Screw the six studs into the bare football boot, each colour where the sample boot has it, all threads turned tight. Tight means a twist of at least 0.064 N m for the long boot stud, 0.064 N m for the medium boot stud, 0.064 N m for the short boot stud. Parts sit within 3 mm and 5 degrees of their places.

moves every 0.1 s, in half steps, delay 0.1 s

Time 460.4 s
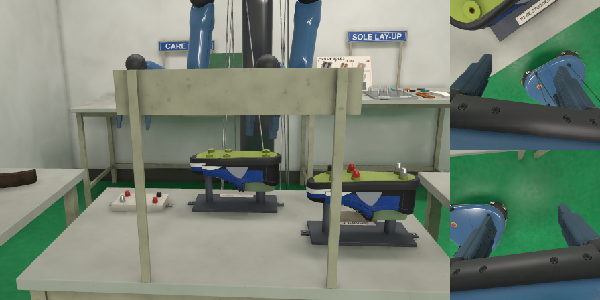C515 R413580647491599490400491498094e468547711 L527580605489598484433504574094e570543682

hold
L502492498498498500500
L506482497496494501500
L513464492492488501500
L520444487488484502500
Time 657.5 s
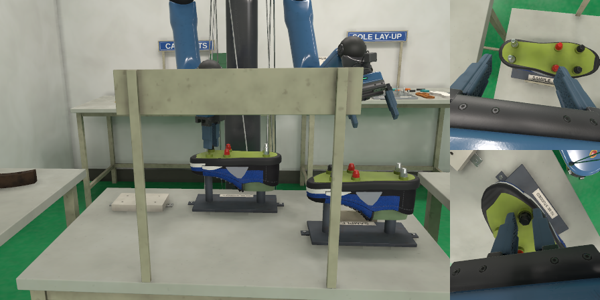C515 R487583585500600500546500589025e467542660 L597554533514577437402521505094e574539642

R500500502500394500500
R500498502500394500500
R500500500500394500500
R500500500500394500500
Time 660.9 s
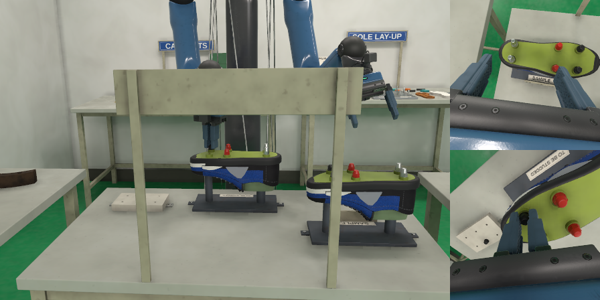C515 R487583585500600500584500445014e467542661 L597554533514577437402521505094e574539642

R500500502500606500500
R500500502500606500500
R500500502500606500500
R500500502500606500500
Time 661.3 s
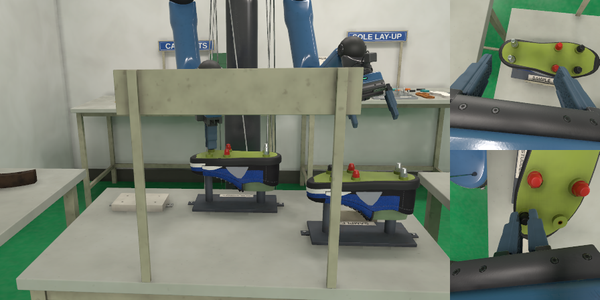C515 R487583585500600500518500402014e467542660 L597554533514577437402521505094e574539642

R500500502500606500500
R500500502500606500500
R500500502500606500500
R500500502500598500500
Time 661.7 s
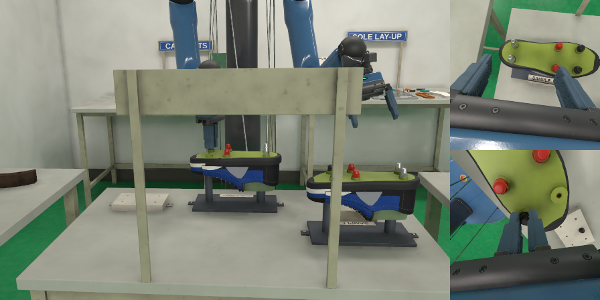C515 R487583585500600500442500419014e467542660 L597554533514577437402521505094e574539642

R500500500500560500500
R500500500500522500500
hold
hold
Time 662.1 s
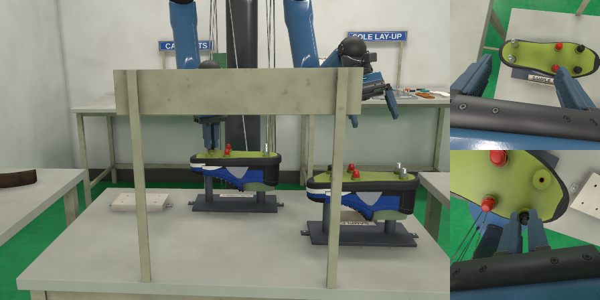C515 R487583585500600500411500454014e467542660 L597554533514577437402521505094e574539642

R500500500500500500511
hold
hold
hold
hold
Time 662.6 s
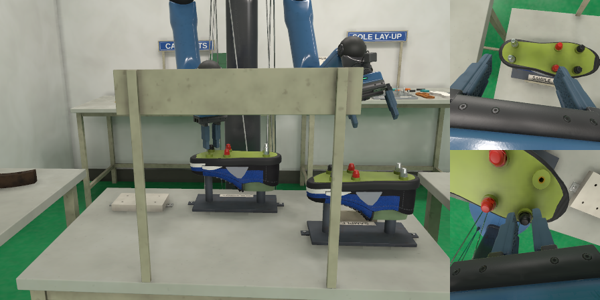C515 R487583585500600500411500455025e467542660 L597554533514577437402521505094e574539642

hold
R500500502500492500500
R500500502500454500500
R500498500500412500500
R500498500500394500500
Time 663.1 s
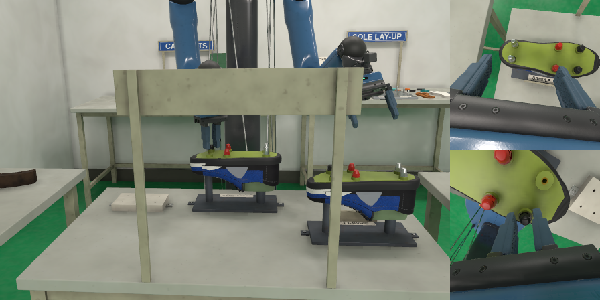C515 R487583585500600501419500442025e467542661 L597554533514577437402521505094e574539642

R500500500500390500500
R500500500500390500500
R500500500500388500500
R500500500500388500500
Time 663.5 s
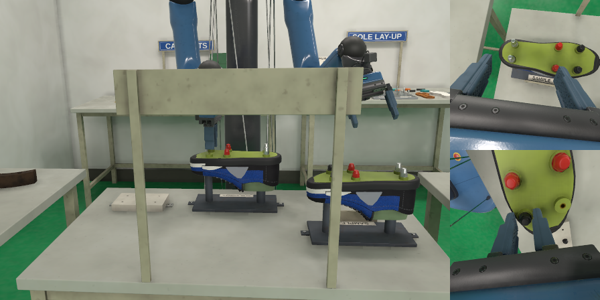C515 R487583585500600500487500401025e467542660 L597554533514577437402521505094e574539642

R500500502500390500500
R500498502500390500500
R500498500500390500500
R500500500502390500500
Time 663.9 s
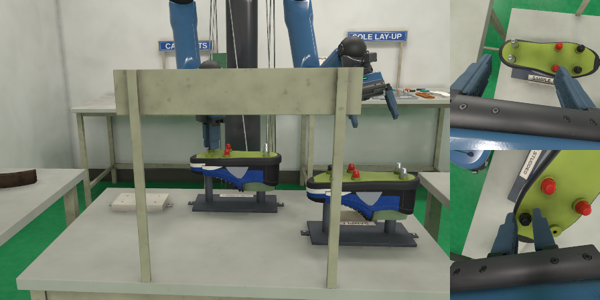C515 R487583585500600500566500425025e467542661 L597554533514577437402521505094e574539642

R498500500502390500500
R498500500500390500500
R500500500500390500500
R502498500500390500500
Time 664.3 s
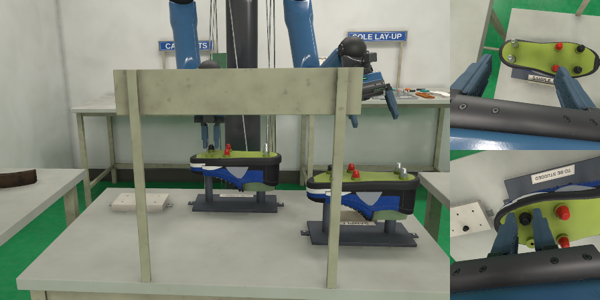C515 R487583585500600500600500498025e467542661 L597554533514577437402521505094e574539642

R500498500500390500500
R500500500500390500500
R500500502500390500500
R500500502500390500500
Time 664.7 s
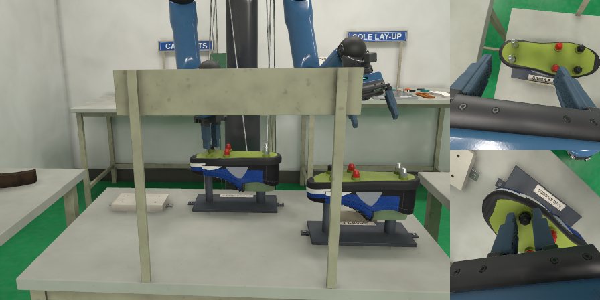C515 R487583585500600500568500573025e467542661 L597554533514577437402521505094e574539642

R500500500500398500500
R500500500500436500500
R500498500500478500500
hold
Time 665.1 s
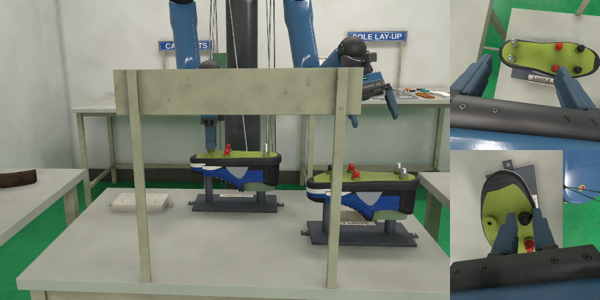C515 R487583585500600500506500600025e467542661 L597554533514577437402521505094e574539642

R500500500500500500500
hold
R500498500500500500484
hold
hold
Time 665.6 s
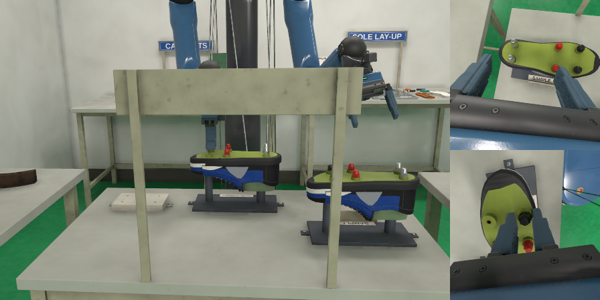C515 R487583585500600500505500600025e467542661 L597554533514577437402521505094e574539642

hold
hold
hold
R500500502500508500500
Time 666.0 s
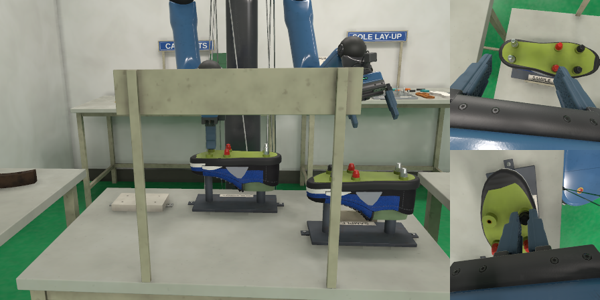C515 R487583585500600500505500600015e467542661 L597554533514577437402521505094e574539642

R500500502500546500494
R498500502500586500500
R498500502500604500500
R498500502500608500500
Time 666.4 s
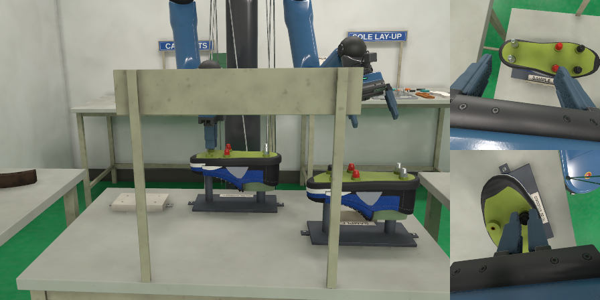C515 R487583585500600500538500593014e467542661 L597554533514577437402521505094e574539642

R498500502500608500500
R500500502500608500500
R500500502500608500500
R500500502500608500500
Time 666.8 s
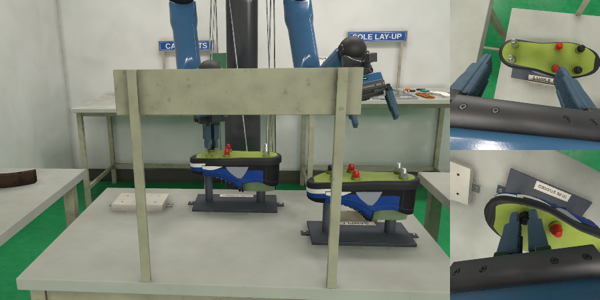C515 R487583585500600500594500535014e467542661 L597554533514577437402521505094e574539642

R500500502500608500500
R500500502500608500500
R500500502500608500500
R500500502500608498500
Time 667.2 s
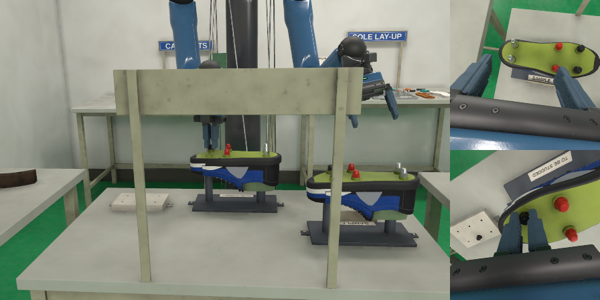C515 R487583585500600500590500456014e467542661 L597554533514577437402521505094e574539642

R500500502500608498500
R500500502500608500500
R500500502500608500500
R500500502500608500500
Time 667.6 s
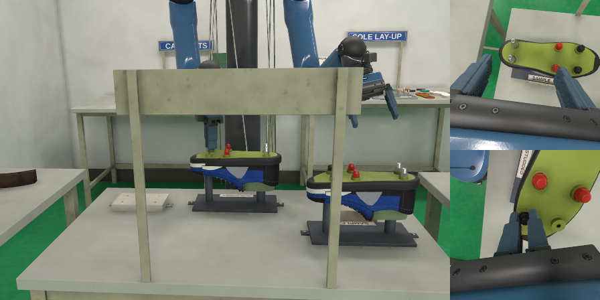C515 R487583585500600500529500404014e467542661 L597554533514577437402521505094e574539642

R500500502500608500500
R500500502500606500500
R500500502500586500500
R500500502500562500500
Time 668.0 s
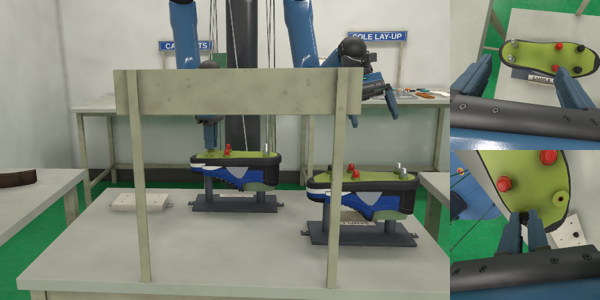C515 R487583585500600500451500413015e467542661 L597554533514577437402521505094e574539642

R500500502500536500500
hold
hold
R500500500500502500514
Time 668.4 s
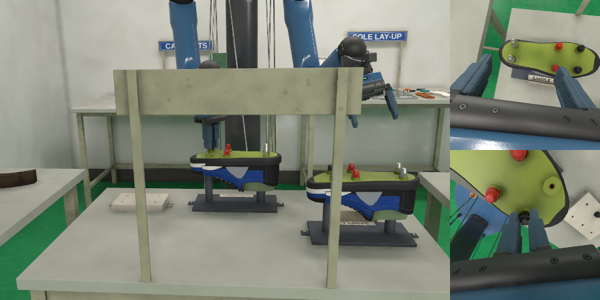C515 R487583585500600500427500431016e467542661 L597554533514577437402521505094e574539642

hold
hold
hold
R500498500500500500500
hold
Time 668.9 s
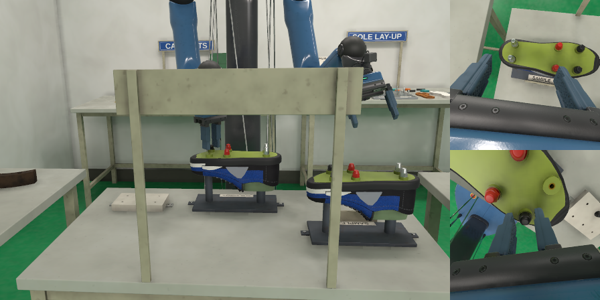C515 R487583585500600500427500432030e467542661 L597554533514577437402521505094e574539642

hold
R500494500
R500486500500498500500
R500472500500482500500
R496464499500466500500
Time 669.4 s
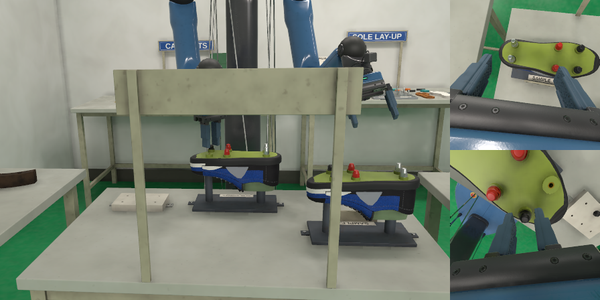C515 R487581585500600500429500430030e467542660 L597554533514577437402521505094e574539642

R471470494500452500500
R446484487500442500500
R425498482500440500500
R414510477500440500500
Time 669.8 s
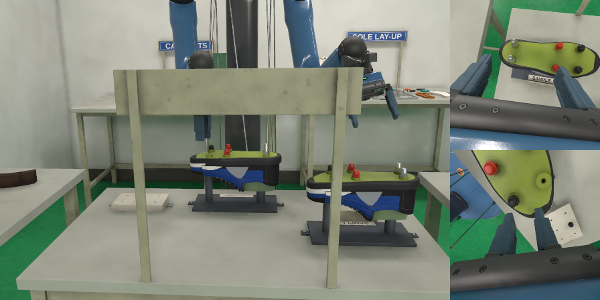C515 R479576583500600500460500408030e465541658 L597554533513577437402521505094e574539642

R414526477500440500500
R418538479500440500500
R423548480500440502500
R425552480500438502500
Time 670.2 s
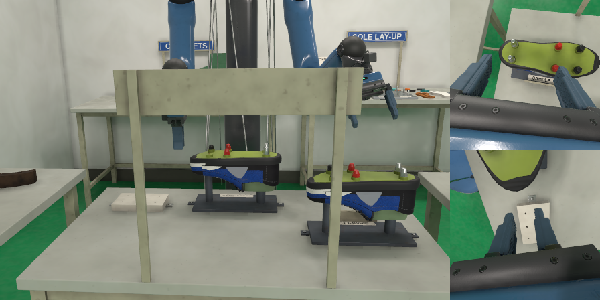C515 R460583578501600500505500400030e459541657 L597554533514577437402521505094e574539642

R427556482500436500500
R429560481498434500500
R431560481498434500500
R433558483500434500500
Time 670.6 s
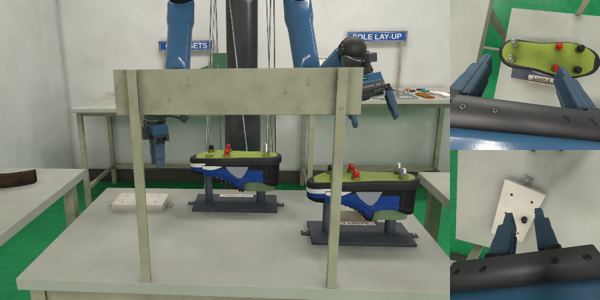C515 R444596574501600500551500414030e454539654 L597554533514577437402521505094e574539642

R442554486500432502500
R452550486498430502500
R466544490498426500500
R479536495500426500500
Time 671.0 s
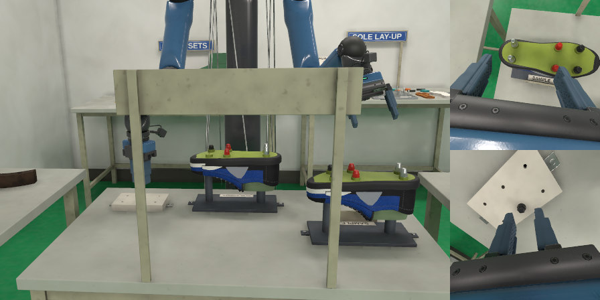C515 R432608571500600500587500451030e449536648 L597554533514577437402521505094e574539642

R490524497500438500500
R496516501498454500500
R500508500498476500500
hold
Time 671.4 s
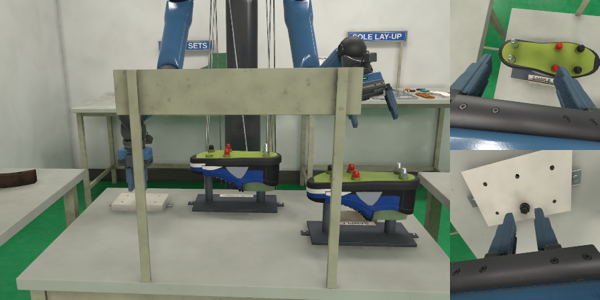C515 R430613570500600500600500490030e448534646 L597554533514577437402521505094e574539642

R500498500
hold
R500500502
R500506502
R500514502
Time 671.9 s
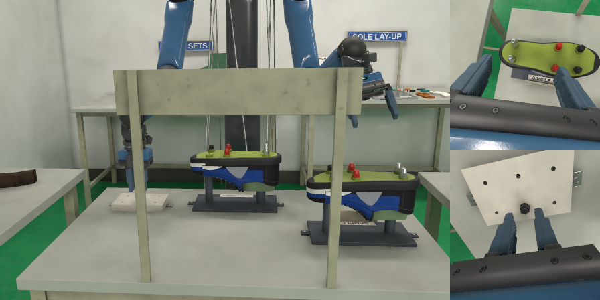C515 R430613570500600500600500491030e448534646 L597554533514577437402521505094e574539642

R500526502
R498534500
R498530500
R500520500500498500500
